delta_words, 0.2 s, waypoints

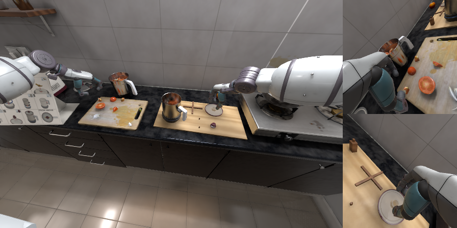R 273 473 531, 0 100 -1, -18 1 98, 46, tips 21 25 153, 34 91 154, 9 91 155. L -503 441 605, 0 100 2, -70 1 -72, 30, tips 23 -23 136, 24 -94 138, 8 -54 92. Base. Head 10 47. Camera 547, 0 73 68, 100 0 0

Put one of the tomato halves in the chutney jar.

R right 1 up 1 near 2 tipaway 0 open 1t500500500i500500500 L right 12 up 10 near 55 ccw 13 open 13t497509514i497491514m500500500 B500500500
